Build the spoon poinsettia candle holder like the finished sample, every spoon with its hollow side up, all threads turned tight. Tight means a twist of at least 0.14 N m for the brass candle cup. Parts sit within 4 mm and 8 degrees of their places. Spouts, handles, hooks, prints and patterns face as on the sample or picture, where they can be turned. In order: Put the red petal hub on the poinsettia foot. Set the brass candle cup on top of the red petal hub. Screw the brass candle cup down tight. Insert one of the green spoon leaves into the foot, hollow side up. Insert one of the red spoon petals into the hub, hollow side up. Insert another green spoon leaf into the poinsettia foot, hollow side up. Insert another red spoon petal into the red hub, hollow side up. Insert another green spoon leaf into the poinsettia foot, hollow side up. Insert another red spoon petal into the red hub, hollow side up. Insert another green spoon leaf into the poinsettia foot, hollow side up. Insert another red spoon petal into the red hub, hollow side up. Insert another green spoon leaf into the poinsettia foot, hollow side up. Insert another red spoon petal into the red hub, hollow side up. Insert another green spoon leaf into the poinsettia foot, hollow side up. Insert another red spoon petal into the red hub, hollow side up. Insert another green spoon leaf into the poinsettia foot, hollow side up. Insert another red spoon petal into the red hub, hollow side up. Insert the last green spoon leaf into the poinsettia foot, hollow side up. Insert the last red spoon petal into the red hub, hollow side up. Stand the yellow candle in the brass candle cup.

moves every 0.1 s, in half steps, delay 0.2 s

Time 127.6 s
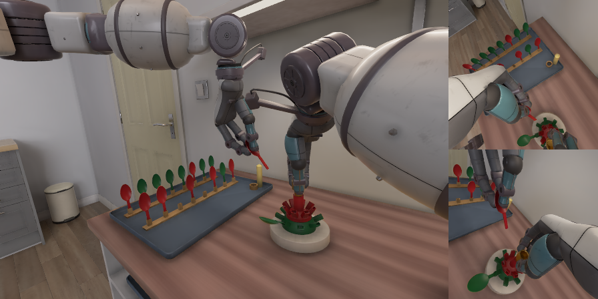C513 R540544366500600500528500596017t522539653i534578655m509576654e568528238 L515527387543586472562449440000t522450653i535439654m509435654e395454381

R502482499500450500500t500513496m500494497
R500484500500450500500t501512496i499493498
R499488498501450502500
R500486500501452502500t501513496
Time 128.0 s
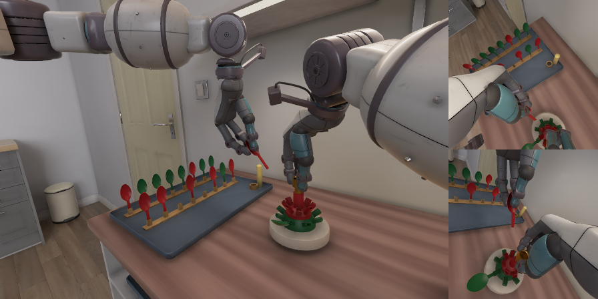C513 R540543366500600500496500600018t522539653i534578654m509576655e569525236 L515526387543586472562449440000t522450653i535439654m509435654e395454381

R500488500501460502500t501515496i499492498m500493497
R497490499500472500500t501516495i498491497
R497490499500484500500t501518495i498490497m499491496
R499490498t501517495
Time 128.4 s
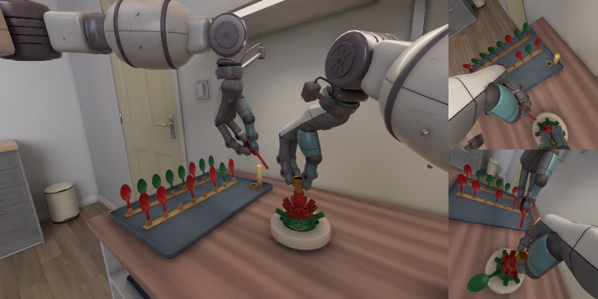C513 R540543366500600500460500591018t522539653i534578655m509576654e569523238 L514526387543586472562449440000t522450653i535439654m509435654e395454381

R499498498
R499508498e500504494
R499512498t501515496i499491497m500492497e500504494
R499508498e500504494
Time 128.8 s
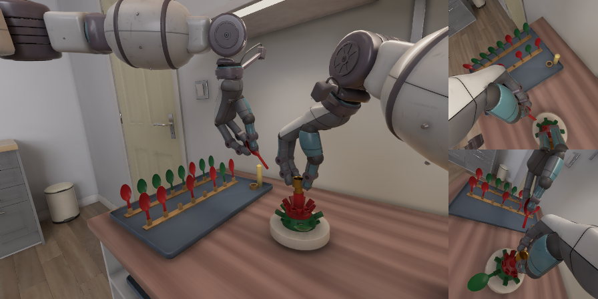C513 R540543366500600500455500589017t522539653i534578655m508576654e569524239 L514526387543586472562449440000t522450653i535439654m509435654e395454381

R497502499m500493497e501502496
Rt501514496e501500497
Ri499493498m500494497
hold
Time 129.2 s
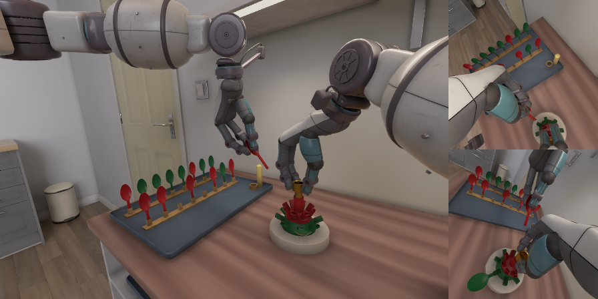C513 R540545366500600500456500590017t521539653i534577654m508575654e569524238 L514526387543586472562449440000t522450653i535439654m509435654e395454381

R499510498t501510497i499495498m500496498
Rt500503499i499498499m500498499
Rt500499500i499500500m500500501
Ri500501500m500501500
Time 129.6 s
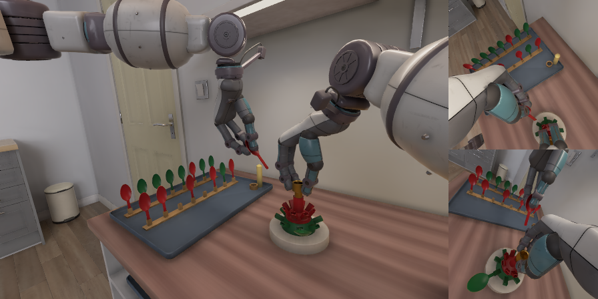C513 R540546366500600500456500590018t521538653i534578654m509576654e569524238 L514526387543586472562449440000t522450653i535439654m509435654e395454381

Rt500499500
Ri500501500m500501500 L500500500
Rt500497500i500503500m500503500
Rt500493500i500507500m500509500
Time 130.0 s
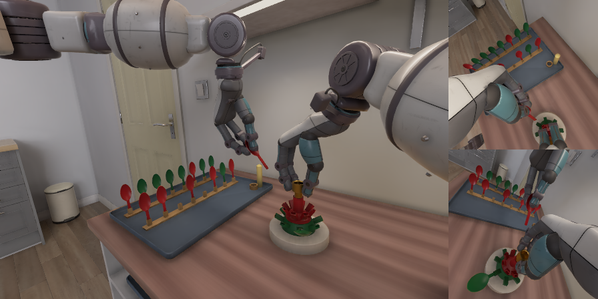C513 R540546366500600500456500590021t521536653i534579654m509577654e569525238 L514526387543586472562449440000t522450653i535439654m509435654e395454381

R500500500t500492500i500509500m500512500
Rt500495500i500505500m500507500
hold
hold
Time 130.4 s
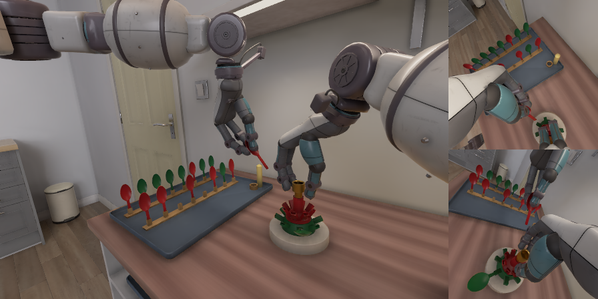C513 R540547366500600500456500590037t521529653i534587654m509587654e569525237 L514526387543586472562449440000t522450653i535439654m509435654e395454381

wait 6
R500500500500502500500
R500500500500508500500
R500498500500516500500
R500498500500526500500
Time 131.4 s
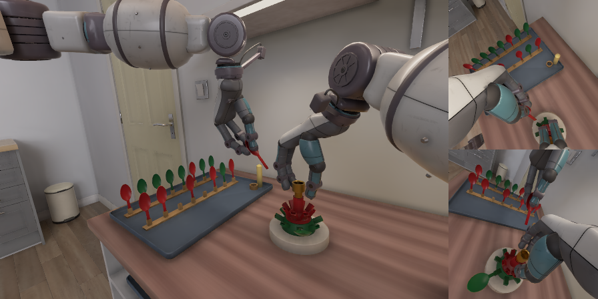C513 R540547366500600500457500590039t521528653i534587654m509588654e569525237 L514526387543586472562449440000t522450653i535439654m509435654e395454381

R500498500500534500500
R500498500500542500500
R500498500500548500500
R500498500500550500500 Lt504482493i495512495
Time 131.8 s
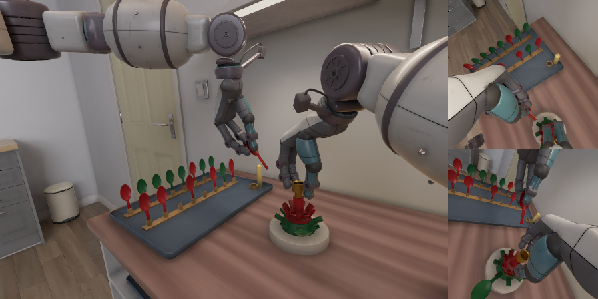C513 R540546366500600500477500597039t521528653i534587654m509588654e569526236 L514526387543586472562449440000t522450653i535439654m509435654e395454381

R500496500502550499500
R500496500501544497500e496500508
R500498500499536498500
R500498500499526498500
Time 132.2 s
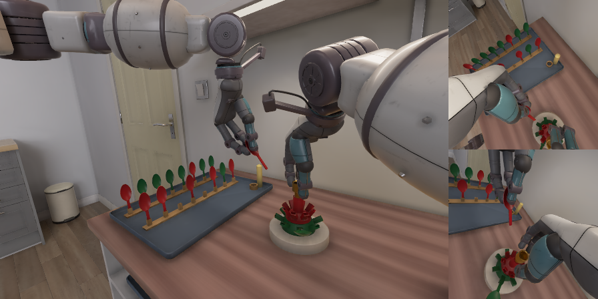C513 R540546366500600500517500598039t521528653i534587654m509588654e568527236 L514526387543586472562449440000t521450653i533438654m509436654e395454381

R500500500500518500500
R500500500500510500500
R500500500
hold
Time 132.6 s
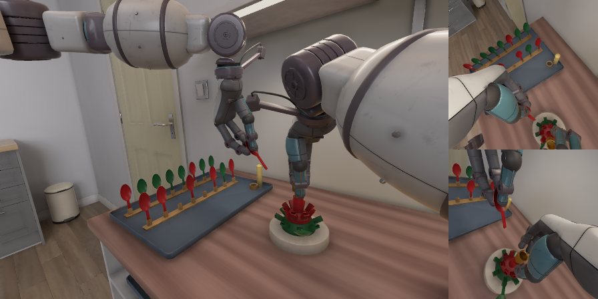C513 R540545366500600500532500595039t521528653i534587654m509588654e567528237 L514526387543586472562449440000t521450653i533438654m509436654e395454381

hold
R497502499t500504500i500497500m500497500
R496502499t500508500i500494500m500494500
Rt500510500i500491500m500491500
Rt500504500i500494500m500494500
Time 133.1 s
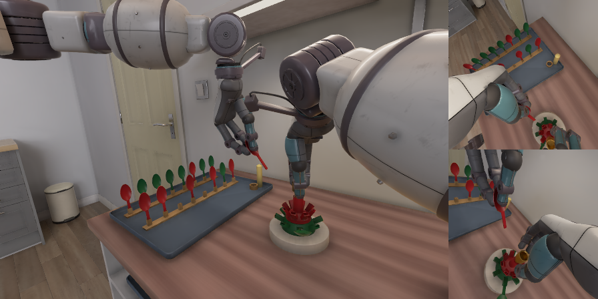C513 R540546366500600500532500595035t521530653i534586654m509586654e567528237 L514526387543586472562449440000t521450653i533438654m509436654e395454381

Rt501500500i500496500m500495500
R500500500t500501500i499500500m501500500
Rt501514496i499495498m500495498
Rt503527491i498488496m499489495
Rt504535486i498484494m499485493
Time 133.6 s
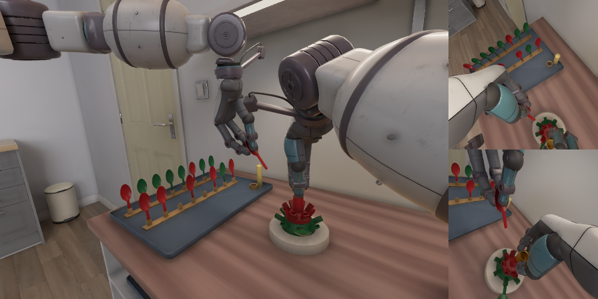C513 R539546366500600500532500595022t521536653i534578654m509578654e567528238 L514526387543586472562449440000t521450653i533438654m509436654e395454381

hold
Rt504533487i497483494m499486494
Rm499486494 Lt504483494i497512495
Rt504531488i497484495
Rt504529489m500488495
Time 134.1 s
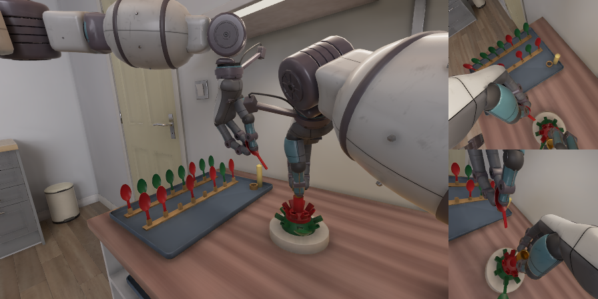C513 R539546366500600500532500595016t521540652i534577654m508576653e567528237 L514526387543586472562449440000t521450653i533438654m509436654e395454381

R500496500t504527490i498486495m500489495
R500486500t503525491i498486496m500490496
R500476500500498500500t503524492i498487496
R500476500500486500500t503523492m500490496
R499478498500474500500t503521493i498488496m500490496
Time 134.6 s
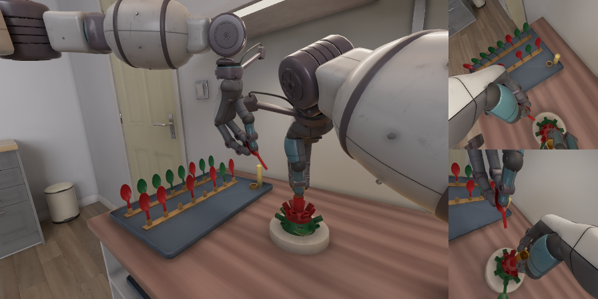C513 R540545366500600500531500595017t521540652i534578654m508577654e567528238 L514527387543586472562449440000t521451653i533438654m509436654e395454381

R499486498500462500500t502520493m500491496
R500480500502454499500t502519494i498489496m500492496e513484487
R500482500502450499500t502518494e512482492
R500484500501448502500e508486498
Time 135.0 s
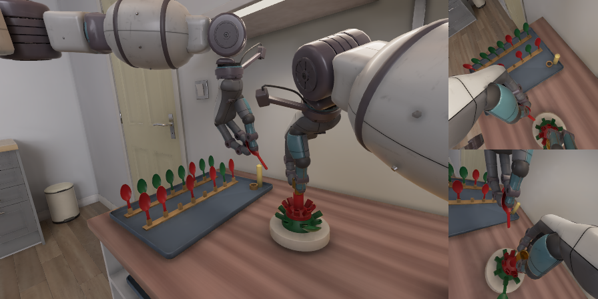C513 R540543366500600500506500600017t521540653i534578654m509577654e569525236 L514526387543586472562449440000t521451653i533438654m509436654e395454381

R500490500501450502500e503490503
R500488500500452500500t502520493e501488508
R499488498500460500500e499490511
R497488499501470502500t502521493i498488496m499491496e499492511
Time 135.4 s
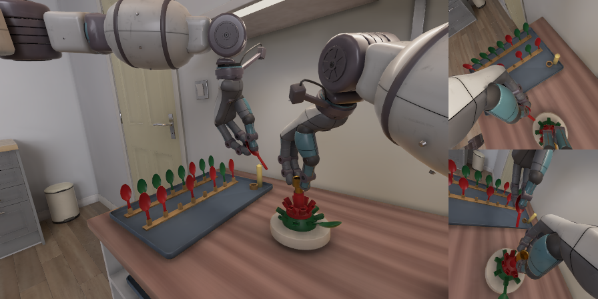C513 R540543366500600500473500596017t521539653i533578654m509577654e570524236 L514526387543586472562449440000t521451653i533438654m509436654e395454381

Rt502522493m499490496e498496507
R498492501500496500500
R499500498t503522493
R499510496t503521493
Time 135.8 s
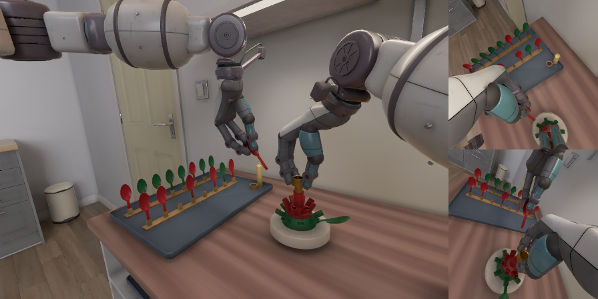C513 R540542366500600500456500590017t521540653i533578654m509577654e570523238 L514526387543586472562449440000t521451653i533438654m509436654e395454381

R499512498
R500508500
Rt502520493m500492496
R497500499
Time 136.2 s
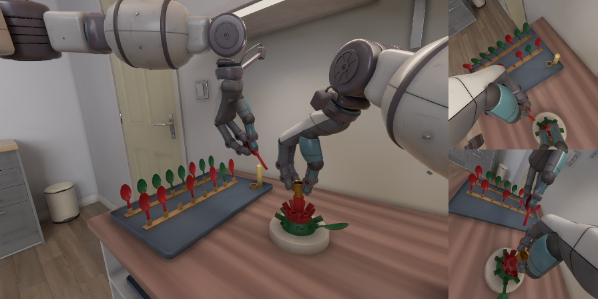C513 R540546366500600500456500590017t521540653i533578654m508576654e569524237 L514526387543586472562449440000t521451653i533438654m509436654e395454381

Lt503483494
hold
R499508498t502516495i499491497m500493497
Rt500505499i500497499m500498499
Rt500499500i500501500m500501500
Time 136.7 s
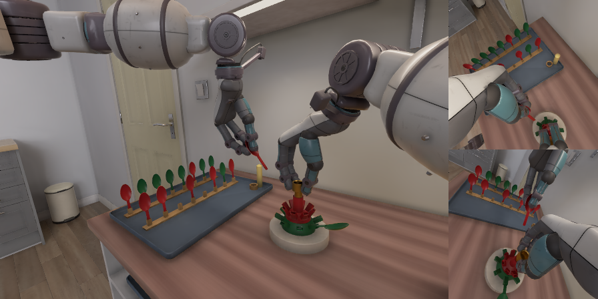C513 R540546366500600500456500590017t521539653i533578654m509576653e569525237 L514526387543586472562449440000t521451653i533439654m509436654e395454381

hold
Rt500499500i499501500m500501500
Rm500501500
Rt500498500i500503500m500503500
